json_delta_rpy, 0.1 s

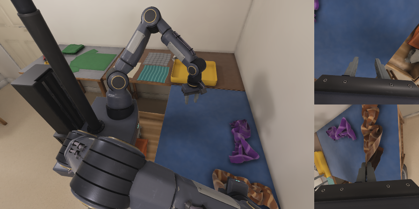R 579 -224 997, 13 54 -83, -15 -82 -55, 2. L 461 219 981, 0 -1 -100, -93 -37 0, 43. Base. Camera 382 -400 1589, -13 68 -72, 99 14 -5

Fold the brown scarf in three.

{"right": {"position": {"x": -6.1, "y": 6.2, "z": 11.7}, "rotation": {"roll": -1.3, "pitch": -1.1, "yaw": 0.4}, "grip": 0.00}}
